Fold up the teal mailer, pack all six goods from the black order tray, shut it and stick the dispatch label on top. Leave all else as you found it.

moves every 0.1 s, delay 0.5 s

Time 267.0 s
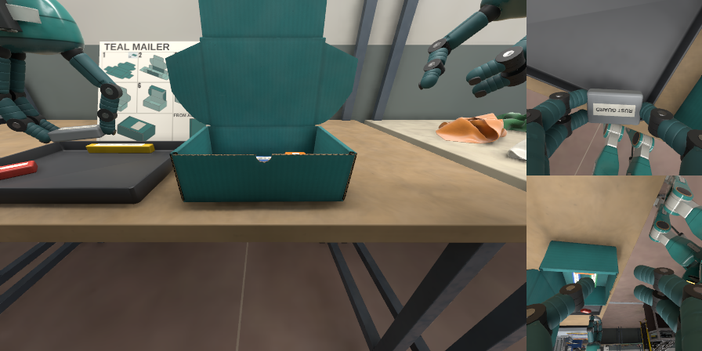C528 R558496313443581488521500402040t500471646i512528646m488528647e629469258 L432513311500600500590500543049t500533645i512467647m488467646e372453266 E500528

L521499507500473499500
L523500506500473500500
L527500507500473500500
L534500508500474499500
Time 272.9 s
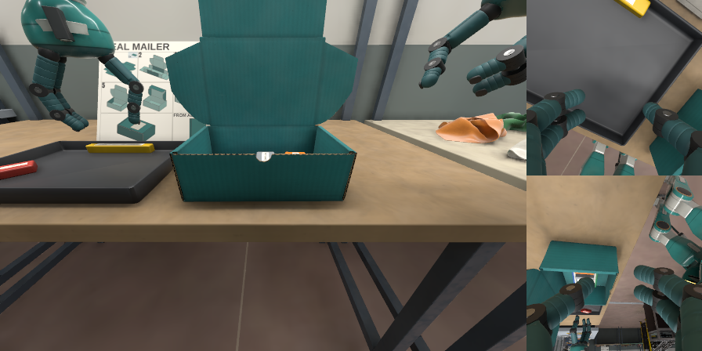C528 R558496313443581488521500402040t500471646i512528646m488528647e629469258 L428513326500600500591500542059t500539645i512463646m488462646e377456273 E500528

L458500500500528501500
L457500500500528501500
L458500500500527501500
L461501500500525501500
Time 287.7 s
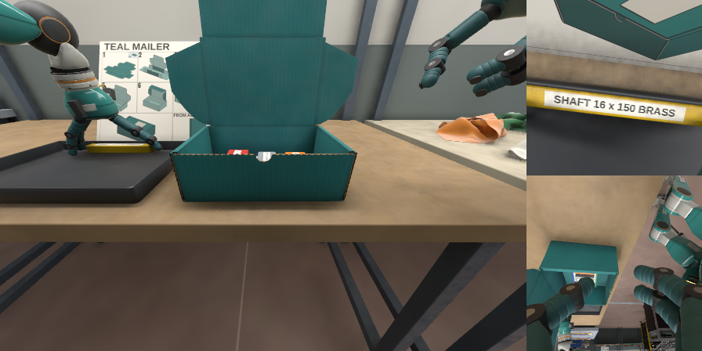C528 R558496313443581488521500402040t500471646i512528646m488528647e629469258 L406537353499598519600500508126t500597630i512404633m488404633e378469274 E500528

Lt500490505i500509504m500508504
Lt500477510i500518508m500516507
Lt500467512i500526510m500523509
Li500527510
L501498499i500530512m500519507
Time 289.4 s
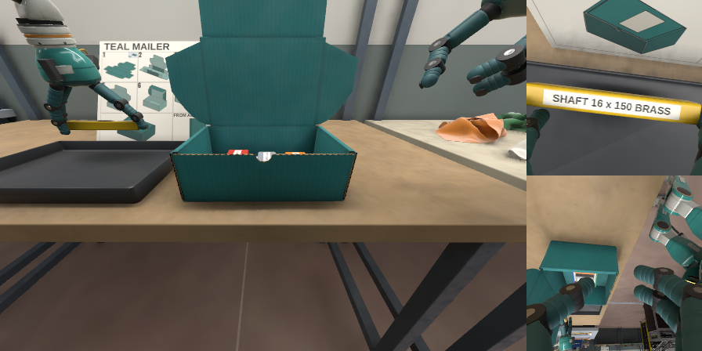C528 R558496313443581488521500402040t500471646i512528646m488528647e629469258 L406520348499598519600500508126t500588637i512411637m488422643e375461271 E500528

Lt500495503i500506503m500505503
Lt500514495i500491498m500490497
Lt500508496i500496499
hold
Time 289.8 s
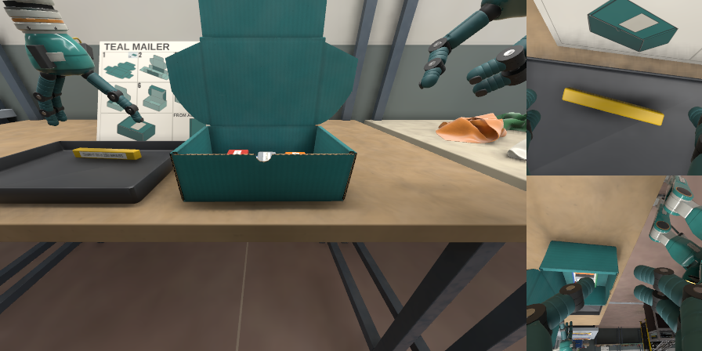C528 R558496313443581488521500402040t500471646i512528646m488528647e629469258 L406517348499598519600500508126t500575644i512423643m488423643e374460270 E500528

hold
hold
hold
L500499499500493500500t500495503i500502502m500503502
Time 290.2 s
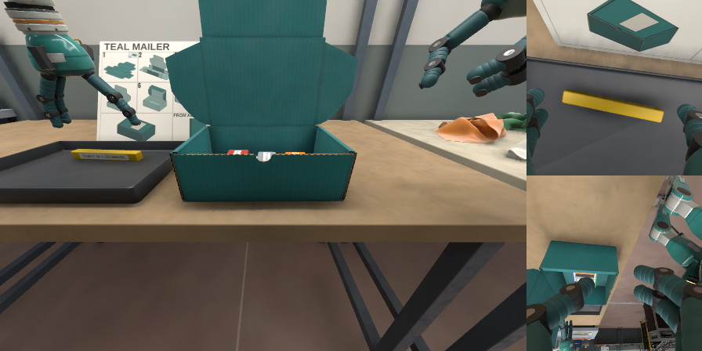C528 R558496313443581488521500402040t500471646i512528646m488528647e629469258 L406517348499598519600500508126t500580643i512420643m488420643e374460270 E500528

L500499498499486499500t500493504i500504502m500504502
L501499498498480498500t500483507i500511505m500512505
L500499498497476497500t500493503i500508504m500508504
L500499497497474497500t500492501i500512502m500511502
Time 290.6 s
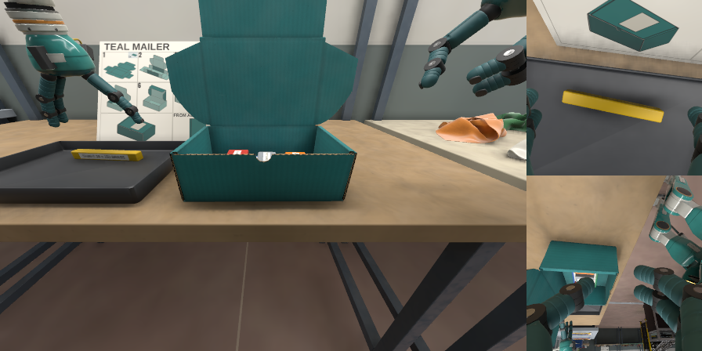C528 R558496313443581488521500402040t500471646i512528646m488528647e629469258 L406517348499598519600500508126t500584640i512418642m488418642e374460270 E500528

L501499497497474497500i500512501m500511501
L501499497497474497500t500496499i500512500m500512500
L500498497498474497500t500494500i500511500m500511500
L500498497498474497500t500491500i500511500m500511500
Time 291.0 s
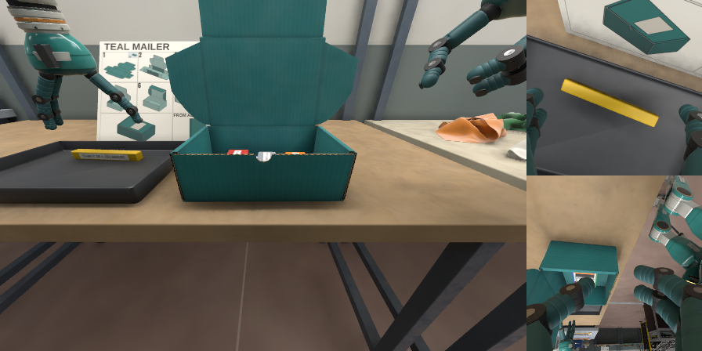C528 R558496313443581488521500402040t500471646i512528646m488528647e629469258 L406517347497599516595498531126t500573646i512424645m488425645e375460271 E500528

L500499497497474497500t500491500i500511500m500511500e502497502
L500499497497474497500t500492500i500511500m500511500
L500499497497474497500t500493500i500511500m500511500
L500499498497474497500t500492500i500511500m500511500
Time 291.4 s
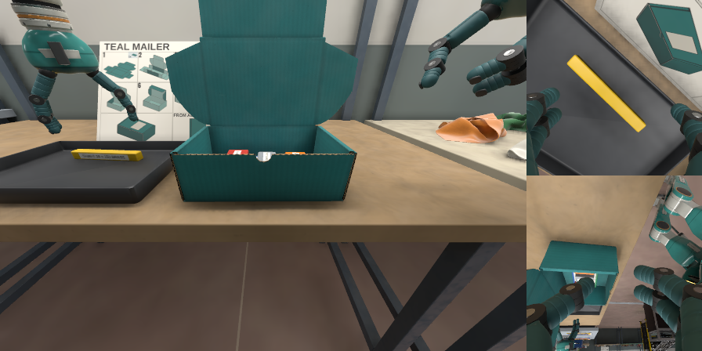C528 R558496313443581488521500402040t500471646i512528646m488528647e629469258 L406516345496599510572496570110t500567646i512440647m488440647e376460273 E500528

L500499497497476497500t500491500i500512500m500511500
L500499498498481498500t500491500i500512500m500512500
L500499499499486499500t500491500i500512500m500512500
L500500499499492499500t500491500i500505500m500505500
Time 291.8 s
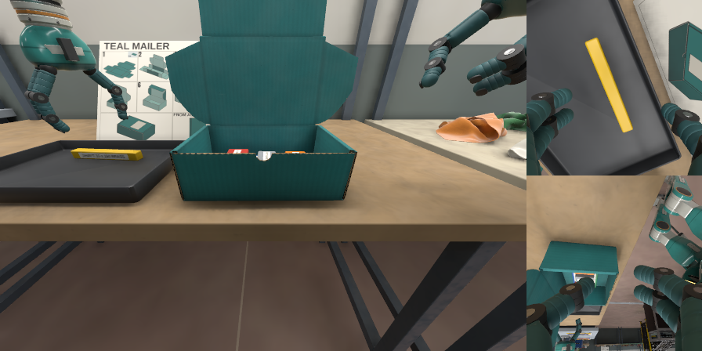C528 R558496313443581488521500402040t500471646i512528646m488528647e629469259 L406515344497600505543497590089t500557646i512451647m488451647e377459274 E500528

Lt500491500i500505500m500505500
Lt500489500
Lt500494499i500503499m500503499
Lt500490498i500510498m500510498
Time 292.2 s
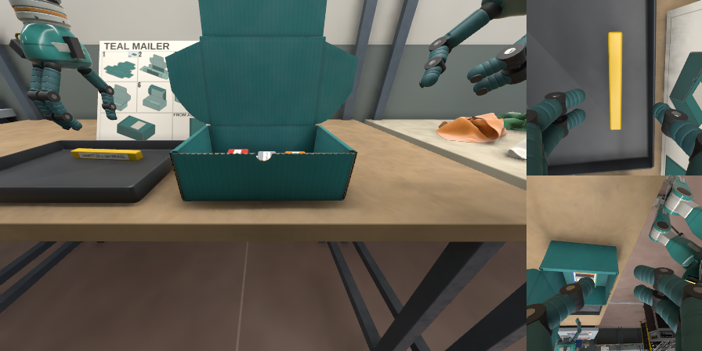C528 R558496313443581488521500402040t500471646i512528646m488528647e629468258 L406515343500600500509500600063t500546646i512466647m488466647e378459274 E500528

L500502500t500496500i500502500m500502500
L501511500t500496500
L502521501t500497500i500502500m500502500
L502527501t500489498i500509498m500509498
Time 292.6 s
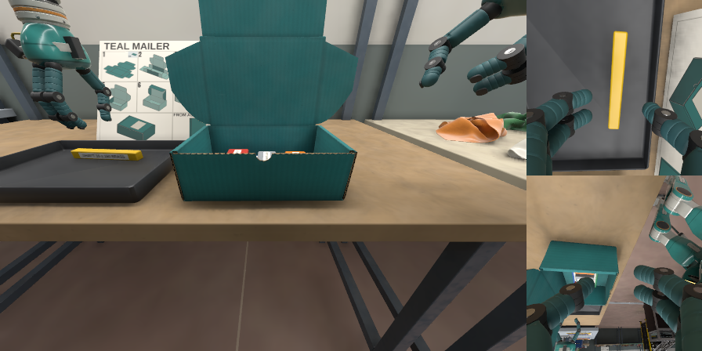C528 R558496313443581488521500402040t500471646i512528646m488528647e629468258 L406515343500600500507500600049t500536646i512470647m488470647e378459274 E500528

L502528501t500499500i500502500m500502500
L501524501t500492499i500505499m500505499
L501520500t500503501i500495501m500495501
L500518499t500502501
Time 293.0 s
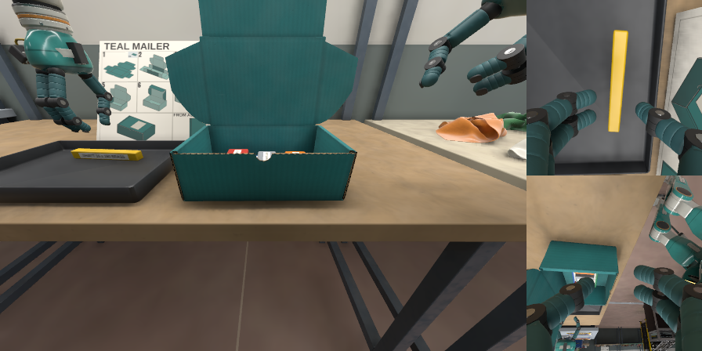C528 R558496313443581488521500402040t500471646i512528646m488528647e629468259 L407520343500600500507500600039t500530645i512474647m488473647e378461275 E500528

L500516500
L500510500
Lt500496500i500504500m500504500
L500502500
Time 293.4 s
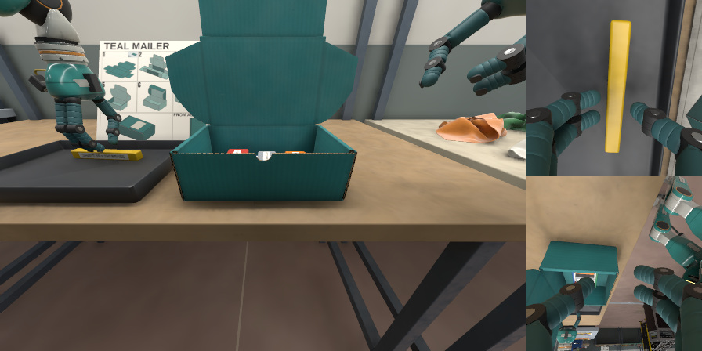C528 R558496313443581488521500402040t500471646i512528646m488528647e629468259 L407529343500600500507500600028t500524644i512479646m488479646e378465275 E500528

L500500500t500495500
L500493500t500495500i500504500m500504500
L500483501t500496500i500504500m500504500
L500475501t500495500i500504500m500504500
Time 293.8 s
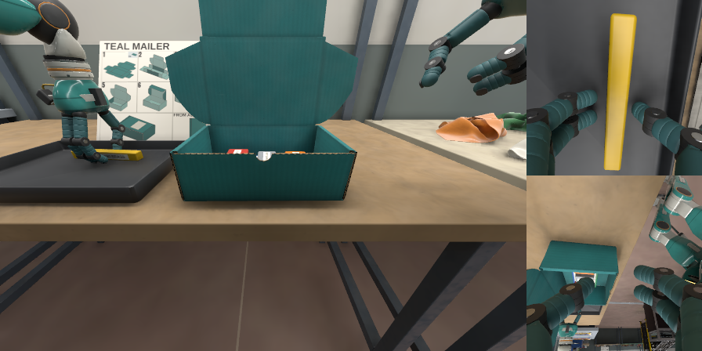C528 R558496313443581488521500402040t500471646i512528646m488528647e629468259 L407534343500600500507500600034t500526645i512475646m488475646e378468275 E500528

L500472500t500495500i500504500m500504500
L500469500t500496500i500504500m500504500
L500468500t500495500i500504500m500504500
L500472500t500495500i500504500m500504500
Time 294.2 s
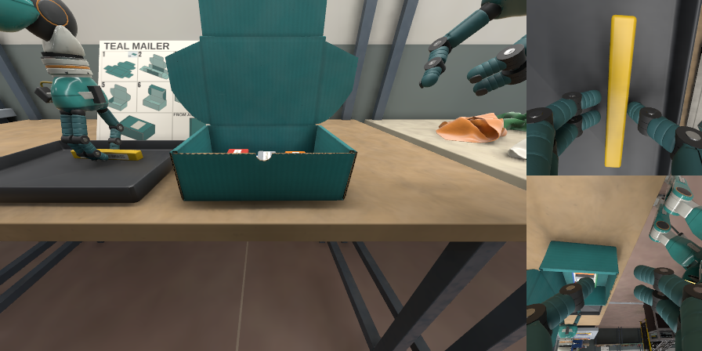C528 R558496313443581488521500402040t500471646i512528646m488528647e629468258 L407531343500600500507500600023t500520645i512480646m488480646e378466275 E500528

L500480500i500504500m500504500
L500490500t500495500i500504500m500504500
L500497500t500495500i500504500m500504500
Li500504500m500504500
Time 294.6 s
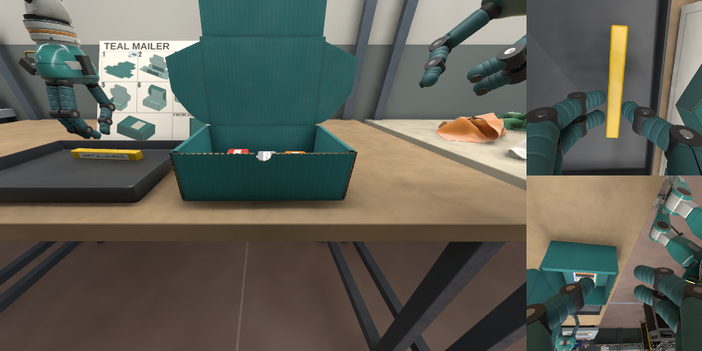C528 R558496313443581488521500402040t500471646i512528646m488528647e629468259 L407519343500600500507500600015t500516645i512484646m488484646e378463275 E500528

L500500500t500496500i500504500m500504500
L500502500t500507500i500496500m500497500
L500512500t500516500i500487500m500487500e500501500
L500524500t500520500i500483500m500483500
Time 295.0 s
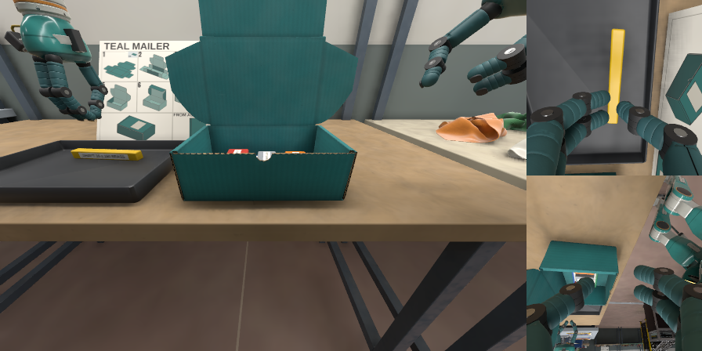C528 R558496313443581488521500402040t500471646i512528646m488528647e629468259 L407512343500600500507500600005t500510645i512488646m488488646e378459275 E500528

L500529500
L499530500
L500528500
L500525500
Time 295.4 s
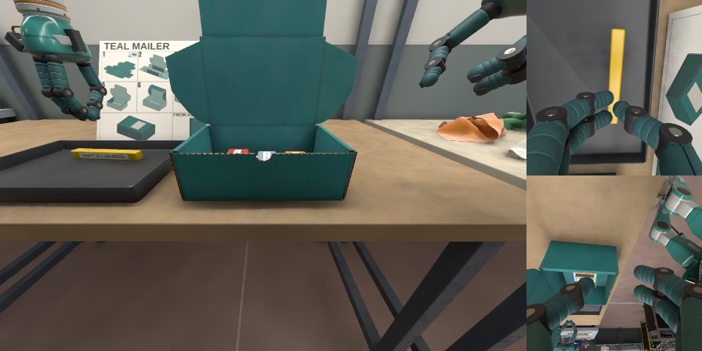C528 R558496313443581488521500402040t500471646i512528646m488528647e629469259 L407513343500600500507500600003t500510645i512490646m488490646e378459275 E500528

L500522500
L500520500
L500511500
L500504500t500496500i500504500m500504500
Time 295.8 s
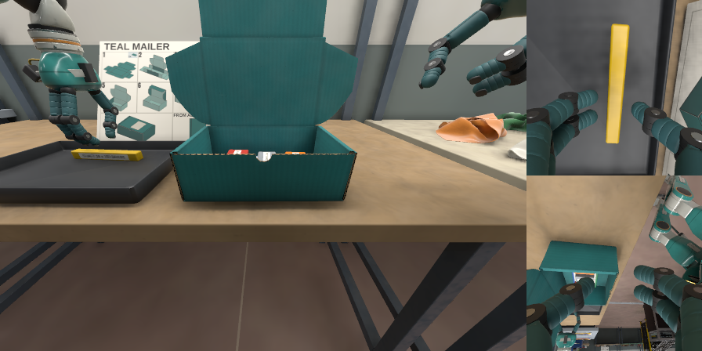C528 R558496313443581488521500402040t500471646i512528646m488528647e629469258 L407527343500600500507500600035t500527645i512475646m488474646e378465275 E500528

Lt500488500i500511500m500511500
hold
Lt500490500i500510500m500511500
Lt500490496i500506498m500506498
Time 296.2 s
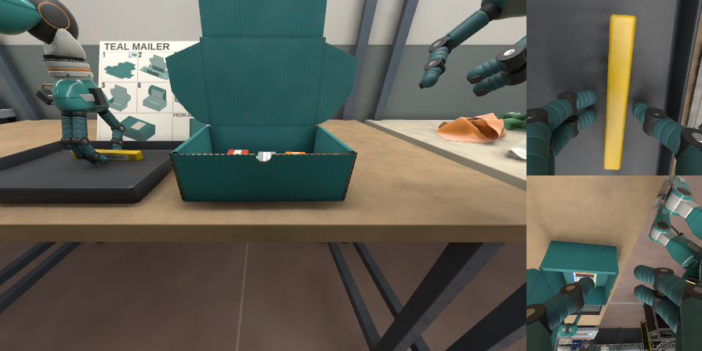C528 R558496313443581488521500402040t500471646i512528646m488528647e629469258 L407535343500600500507500600036t500527645i512475646m488474646e379468275 E500528

Lt500481490i500513494m500513494
Lt500473484i500519490m500519490
L500502499i500519491
Lt500474486i500521491m500521491
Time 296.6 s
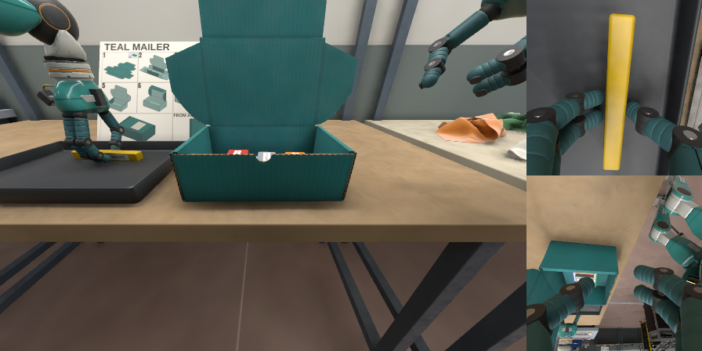C528 R558496313443581488521500402040t500471646i512528646m488528647e629469258 L407534344500600500507500600018t500518646i512483646m488483646e379468275 E500528

hold
hold
L500492500
L500482499
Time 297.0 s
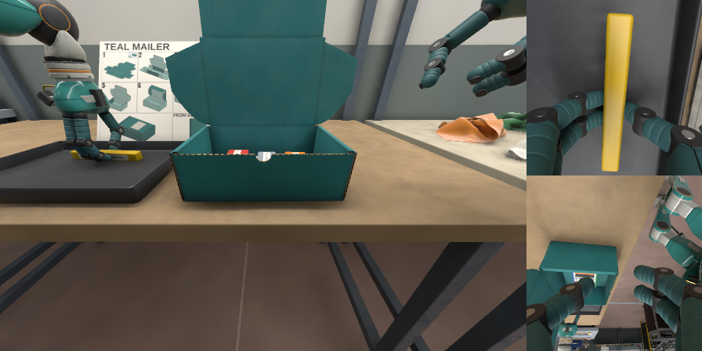C528 R558496313443581488521500402040t500471646i512528646m488528647e629469258 L407535343500600500507500600014t500515644i512484645m488484645e379468275 E500528

L500475499
L500472497
L500468495
L500466493
L500470493
L500478494
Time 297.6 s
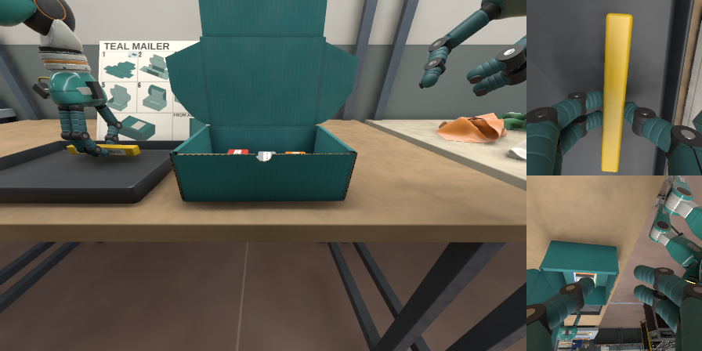C528 R558496313443581488521500402040t500471646i512528646m488528647e629469258 L407530343500600500507500600014t500515644i512484645m488484645e378466275 E500528

L500488497
hold
hold
L513499500500499500500
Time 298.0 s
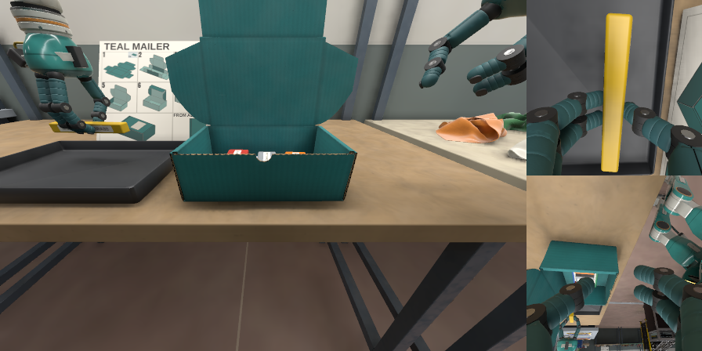C528 R558496313443581488521500402040t500471646i512528646m488528647e629469258 L407517341500600500507500600014t500515644i512484645m488484645e377461273 E500528

L528498498
L541498496500498500500
L547498494500497500500e514499515
L549498489500498500500
